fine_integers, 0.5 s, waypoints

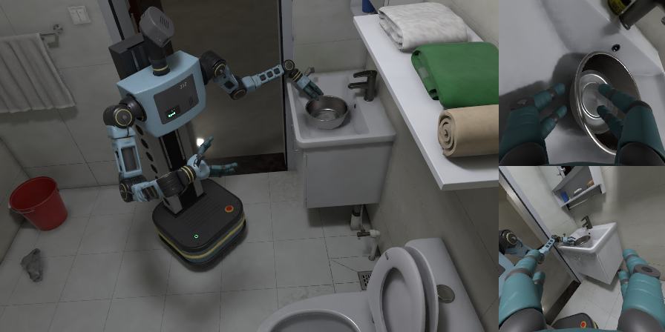R 453 -84 983, -1 99 -14, 91 -5 -41, 112, tips 19 -66 131, 19 66 131, -19 66 131, -19 -66 131. L 275 733 718, 75 22 -63, 63 -56 55, 45, tips 19 30 131, 19 -31 131, -19 -31 131, -19 31 131. Camera 1271 -659 1861, -55 47 -69, 72 69 -10
45290,-8418,98336,-14996,-9700,-8335,11170,1858,-6583,13116,1857,6567,13122,-1857,6567,13122,-1857,-6567,13122,27535,73303,71821,22913,13532,12332,4517,1857,3027,13078,1857,-3109,13095,-1857,-3110,13095,-1857,3111,13094

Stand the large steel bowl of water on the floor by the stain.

45283,-8409,98336,-14982,-9703,-8346,11170,1858,-6583,13117,1857,6567,13123,-1857,6567,13123,-1857,-6567,13123,28966,73678,68061,22929,13555,12333,2914,1857,2205,13081,1857,-2211,13100,-1857,-2211,13100,-1857,2212,13100
